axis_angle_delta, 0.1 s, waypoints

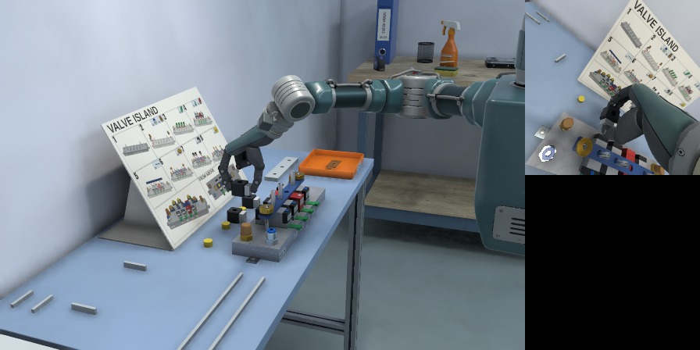R 600 -130 124, 1 1 -100, 100 9 2, 37, tips 15 21 124, 24 73 125, 6 73 125, -10 42 56, -22 42 51. Base. Camera 51 859 556, 42 -84 -34, -89 -45 -1

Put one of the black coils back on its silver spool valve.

position: -5.9 -3.0 2.1; rotation: -0.64 0.74 -0.19 0.2; gripper: 2.2; thumb: 0.1 1.1 -0.2; index: 0.0 -0.7 -0.1; middle: 0.0 -0.5 -0.1; ring: 0.0 -0.1 0.1; little: 0.1 -0.1 0.0
base: 0.0 0.0 0.0
